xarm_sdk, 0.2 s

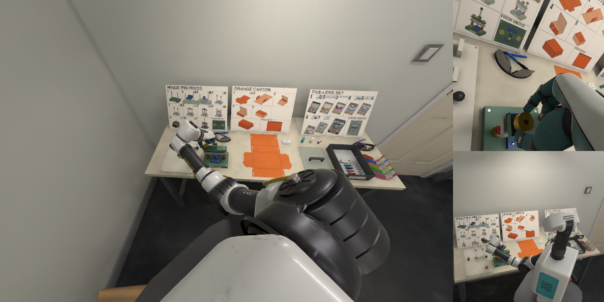R 539 -332 134, 0 1 -100, 26 -96 -1, 15, tips 14 26 124, 17 67 125, 6 43 70, -10 40 62, -21 39 56. Base. Head -41 51. Camera 50 -53 763, 47 -42 -78, -66 -75 0
arm.set_servo_cartesian([538.9, -332.3, 133.7, -179.5, 0.0, 15.2])
arm.set_gripper_position(131)
arm.move_thumb(14.0, 25.5, 123.9)
arm.move_index(16.8, 67.4, 124.7)
arm.move_middle(6.4, 43.3, 69.9)
arm.move_ring(-9.5, 40.1, 61.7)
arm.move_little(-21.3, 39.3, 55.7)
base.move(0.0, 0.0, 0.0)
head.move(-41.4, 50.9)

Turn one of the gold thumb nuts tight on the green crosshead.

arm.set_servo_cartesian([538.7, -332.7, 134.1, -179.9, -0.2, 46.2])
arm.set_gripper_position(140)
arm.move_thumb(13.8, 24.0, 123.9)
arm.move_index(15.8, 67.1, 124.7)
arm.move_middle(6.4, 43.3, 70.1)
arm.move_ring(-9.5, 40.1, 62.2)
arm.move_little(-21.0, 39.3, 55.8)
base.move(-0.1, 0.1, 0.0)
